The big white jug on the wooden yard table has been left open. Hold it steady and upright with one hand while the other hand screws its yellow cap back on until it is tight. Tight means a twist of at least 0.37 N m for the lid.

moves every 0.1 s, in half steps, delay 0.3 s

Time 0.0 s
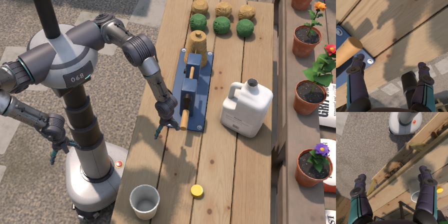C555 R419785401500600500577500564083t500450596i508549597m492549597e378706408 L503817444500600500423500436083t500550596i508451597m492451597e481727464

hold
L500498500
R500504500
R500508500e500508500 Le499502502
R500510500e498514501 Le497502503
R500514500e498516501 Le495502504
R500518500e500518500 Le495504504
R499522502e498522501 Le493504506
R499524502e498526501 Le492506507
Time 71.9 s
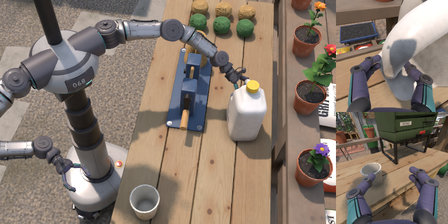C555 R434791380577521439438500422056t500466596i508533597m492533597e348765401 L585808487568558455445500417036t500524596i508477597m492477597e508758519

Lt500498500i500501500m500501500
Lt500495500i500505500m500505500
Lt500491500i500508500m500508500
Lt500494500i500511500m500511500
Lt500494500i500505500m500505500
Lt500495500i500505500m500505500
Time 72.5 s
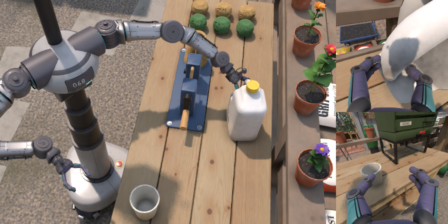C555 R434791380577521439438500422056t500466596i508533597m492533597e348765401 L585808486568558455444500417032t500522596i508479597m492479597e508759519

Lt500492498i500504499m500505499
Lt500484493i500512496m500512496
Lt500499500i500501500m500502500
Lt500502501m500502500
hold
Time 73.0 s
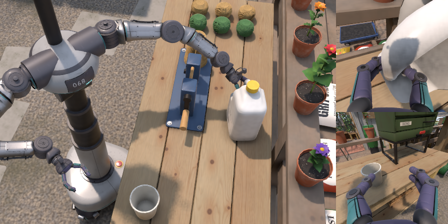C555 R434791380577521439438500422056t500466596i508533597m492533597e348765401 L585808487568558455444500417014t500512596i508488596m492486597e508759519

Lm500503499
Lm500503499
Lm500504499
hold
L490498501500504500500
L479498498500508500500m500504499
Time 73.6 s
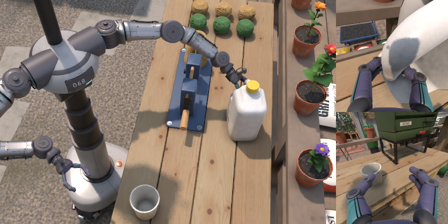C555 R434791380577521439438500422056t500466596i508533597m492533597e348765401 L585808487568558455445500417014t500513596i508488597m492487597e508759519

L469496495498512501500t500499499
L460496493500516500500m500509497
L457496490500520500500i500503499m500513496
L456496486498520501500i500505499m500515495
L458496483498520501500i500507498m500518494
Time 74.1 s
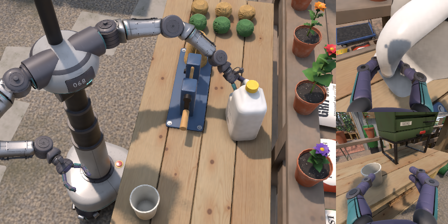C555 R434791380577521439438499422056t500466596i508533597m492533597e348765401 L580808486564557449438500422019t500513596i508484598m492479599e507756526

L458498483500522500500i500507498m500520493
L459498483500520500500i500506498m500521493
L462498484500518500500i500505499m500521493
L466498485500516500500m500521492
L473498487498514501500m500520493
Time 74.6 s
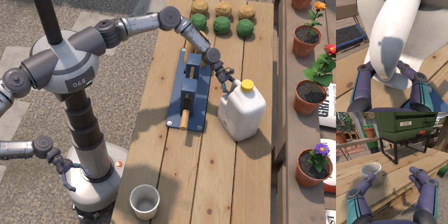C555 R434791380577521439438499422056t500466596i508533597m492533597e348765401 L570807483554557438425500434016t500512596i508488596m492481598e504755533

L483500492m500519493
Li500501500m500518493
Li500498500
L495498497i500497501
Li500497501m500512495
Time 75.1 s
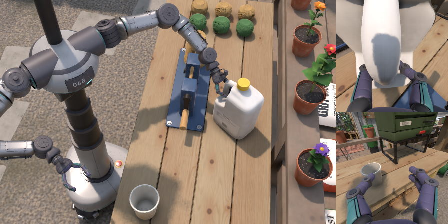C555 R434791380577521439438499422056t500466596i508533597m492533597e348765401 L565807481548557433419500442010t500512596i508492596m492490596e503755535

Lm500511495
hold
Lm500510496
Lm500509496e499506502
Lm500508497
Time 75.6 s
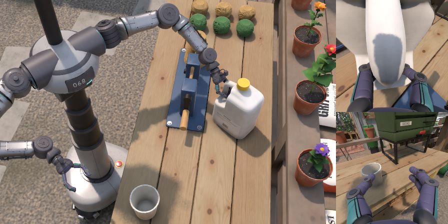C555 R434791380577521439438499422056t500466596i508533597m492533597e348765401 L565807481548557433419500442010t500512595i508489597m492492595e503755535

Re501502502 Lm500508497e497510505
Lt500503501i500497500m500504498
L499500502t500506501i500494500m500499499
L501500502t500509500i500491500m500494499
L503500503t500511500i500489500m500488500
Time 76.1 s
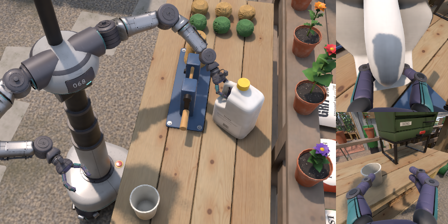C555 R434791380577521439438499422056t500466596i508533597m492533597e348766401 L564807481548557433419500442011t500513596i508488597m492492596e503756536

Lt500512500i500488500m500483500
L502498501t500512500i500488500m500481501
L502498501
Lm500492501
L497496505
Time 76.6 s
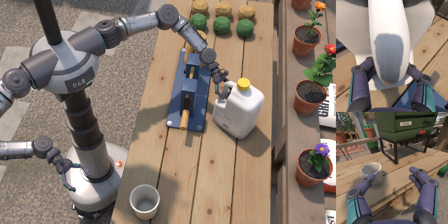C555 R434791380577521439438500422056t500466596i508533597m492533597e348766401 L565807481548557433419500442041t500527596i508474597m492476596e503756536

L489484518502500499500
L479474529
L472468533499502502500e465520558
L468464534e459532558
L467454535e454526555
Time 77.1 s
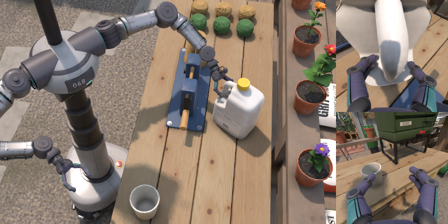C555 R434791380577521439438500422056t500466596i508533597m492533597e348766401 L563804485548557434419501442052t500532596i508469597m492468597e500756541

L461440530501498498500
L461434522
L463436515
L469446509
L477460507
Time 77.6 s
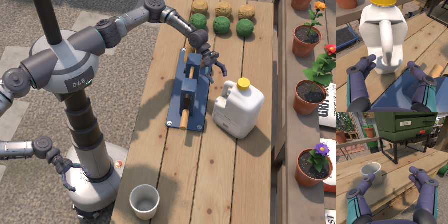C555 R434791380577521439438499422056t500466596i508533597m492533597e348766401 L553790493548557433419500442052t500532596i508469597m492468597e488762555

L485474505
hold
hold
hold
hold
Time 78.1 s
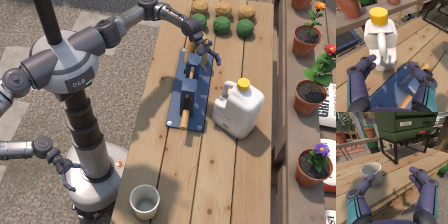C555 R434791380577521439438500422056t500466596i508533597m492533597e348766401 L547781495548557433419500442052t500532596i508469597m492468597e484763558

hold
hold
hold
hold
hold
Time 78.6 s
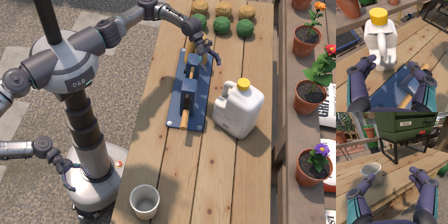C555 R434791380577521439438500422056t500466596i508533597m492533597e348766401 L548781495548557433419500442052t500532596i508469597m492468597e484763558

hold
hold
hold
hold
hold
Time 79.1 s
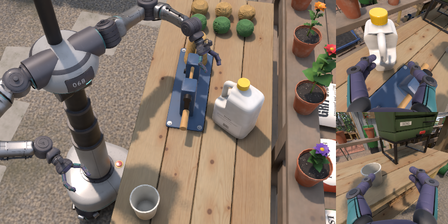C555 R434791380577521439438500422056t500466596i508533597m492533597e348766401 L548781495548557433418500442052t500532596i508469597m492468597e484763558

done
